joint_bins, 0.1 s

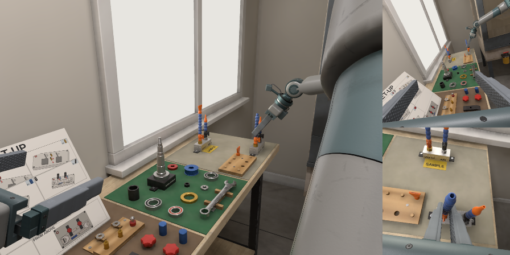R joints 25 64 -41 85 67 -41 0, 650 -541 102, 57 12 -81, 22 -98 1, 15. L joints -13 41 34 110 -63 80 -74, 450 398 329, 46 -86 -22, -88 -42 -20, 128. Torso joints 919. Base. Camera 37 540 525, 65 -69 -31, -73 -68 -1

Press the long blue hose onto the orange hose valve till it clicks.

128 127 128 126 129 128 126 0 128 128 128 128 128 128 128 255 128 128 128 128
